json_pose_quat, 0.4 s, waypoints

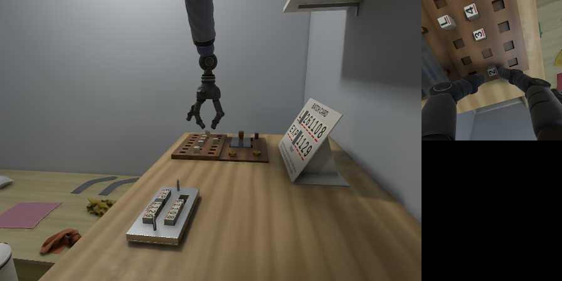R 836 -618 870, 0 1 -100, 35 94 1, 71, tips 0 -24 176, 15 20 178, -15 118 160. Base. Camera -299 -848 1122, 94 18 -27, 19 -98 -1
{"arm": {"position": [0.836, -0.618, 0.870], "rotation": [0.001, -0.175, -0.985, -0.003], "gripper": 0.071, "thumb": [0.000, -0.024, 0.176], "index": [0.015, 0.020, 0.178], "middle": [-0.015, 0.118, 0.160]}, "base": [0.000, 0.000, 0.000]}

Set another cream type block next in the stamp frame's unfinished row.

{"arm": {"position": [0.835, -0.617, 0.846], "rotation": [0.002, -0.171, -0.985, -0.003], "gripper": 0.070, "middle": [-0.015, 0.119, 0.160]}}
